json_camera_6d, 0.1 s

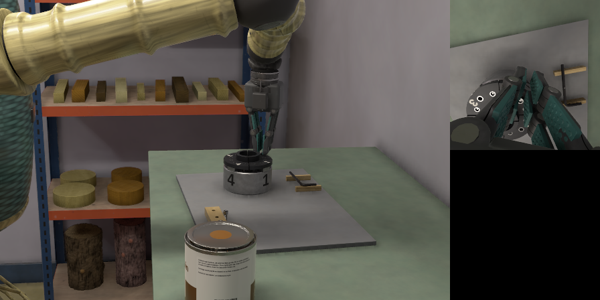R 88 -13 1523, -1 96 29, 96 9 -26, 9. Base. Camera 517, 2 -96 -29
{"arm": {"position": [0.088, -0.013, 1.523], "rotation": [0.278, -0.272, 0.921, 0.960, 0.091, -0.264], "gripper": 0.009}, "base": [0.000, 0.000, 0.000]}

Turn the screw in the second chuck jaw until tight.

{"arm": {"position": [0.095, -0.012, 1.519], "rotation": [0.597, -0.222, 0.771, 0.802, 0.179, -0.570], "gripper": 0.007}, "base": [0.000, 0.000, 0.000]}
